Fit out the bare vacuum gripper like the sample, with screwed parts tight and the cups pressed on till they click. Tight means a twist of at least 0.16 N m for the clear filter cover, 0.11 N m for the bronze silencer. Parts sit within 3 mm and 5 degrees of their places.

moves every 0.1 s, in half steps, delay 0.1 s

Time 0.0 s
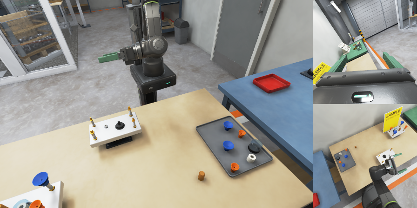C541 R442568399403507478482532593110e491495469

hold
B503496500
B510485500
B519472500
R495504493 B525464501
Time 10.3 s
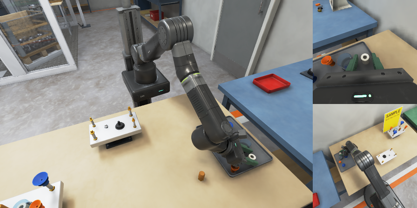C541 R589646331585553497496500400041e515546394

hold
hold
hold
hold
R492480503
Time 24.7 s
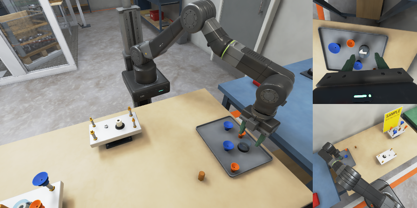C541 R586636345500600500554500416060e538540415

R495538502
R497532501
R497524501
R497514501
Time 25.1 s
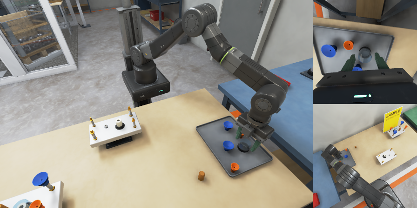C541 R585645345500600500554500416060e540543413

R499508502500500500472
R499504502
R497502501
R497500501
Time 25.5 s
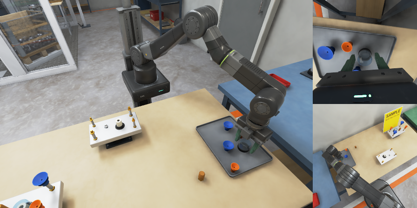C541 R585647345500600500554500416053e540543413

hold
hold
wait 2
R493480501500500500490
R485460504
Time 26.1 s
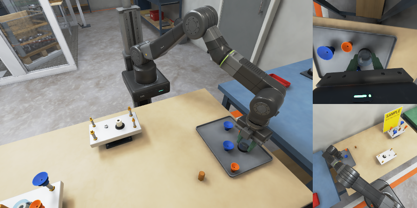C541 R585647345500600500554500416039e540543413

R463440506500496500500
R439430510500490500500
R419432511500480500500
R409444513500472500500
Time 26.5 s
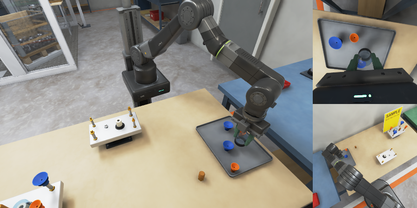C541 R575634346500600500559500419039e530530417

R403454514500466500500
R403458514502464501500
R401462515502464501500
R401468515500464500500
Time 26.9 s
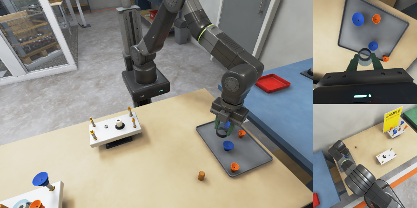C541 R555624349500600500577500437039e517517422

R401470515500462500500
R399472514499462502500
R399476514499464502500
R398478516501464503500
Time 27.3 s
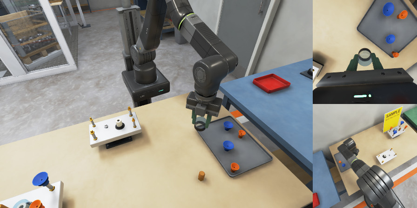C541 R533618352501600500592499461039e505509427

R398478516502464501500
R398480516500464500500
R398482516499464502500
R398484516499464502500
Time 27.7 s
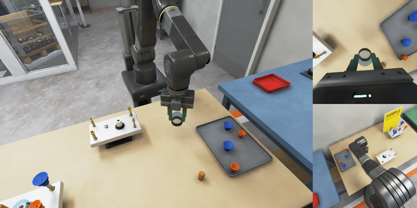C541 R510613356501600500599499488039e493503432

R398486516502462501500
R396486515502462501500
R396488515499464502500
R398490516499464502500
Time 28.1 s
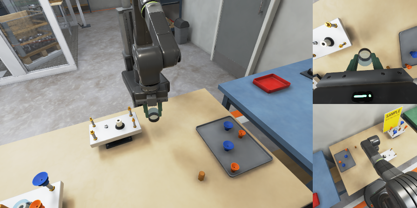C541 R488611359501600500599499516039e484500436

R398492516499464502500
R398496516499466502500
R401500515499474502500
R411506514502482501500
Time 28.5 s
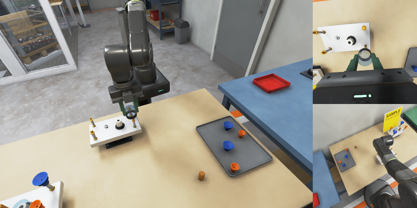C541 R465610362500600500591500541039e476499438

R441516511
R472524506499498502500
R492524503
R499518502
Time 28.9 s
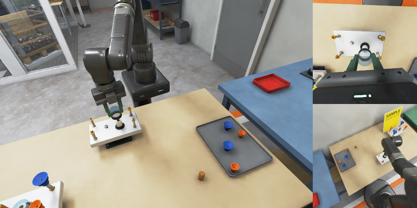C541 R454614364500600500589500547039e473500435

R501510503500500500500
R501506503
hold
hold
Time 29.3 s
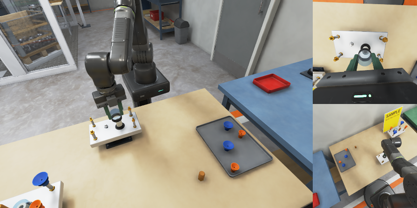C541 R454616363500600500588500547039e473501434

hold
hold
hold
R504498502
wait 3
R502504505
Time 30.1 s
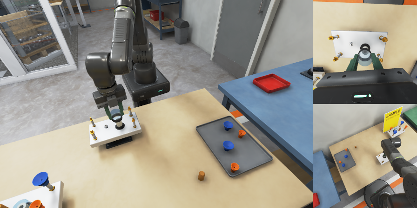C541 R454616363500600500588500547039e473501434

R502510510
R503518508
R503526504
R502528501
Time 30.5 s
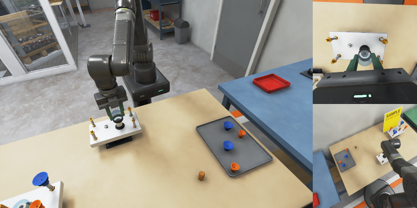C541 R454620365500600500589500547039e473501432

R499526502
R501522503
R501520503
R501516503
